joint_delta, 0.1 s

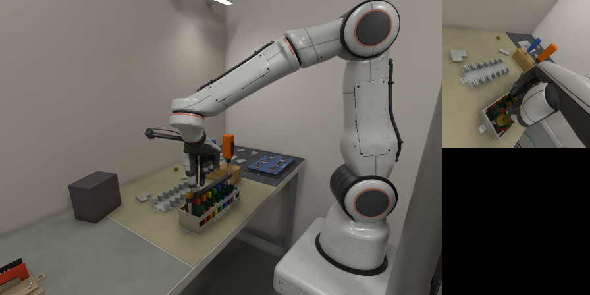R joints -33 2 118 -63 77 87, 510 138 136, 0 0 -100, 56 -83 0, 35, tips 23 41 176, 34 97 178, 9 98 178, -14 57 94, -30 55 85. Torso joints 432. Base. Camera -32 611 494, 64 -71 -30, -74 -67 -1

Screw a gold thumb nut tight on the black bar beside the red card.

R478479525495504511503t498496501r500500500l500501500
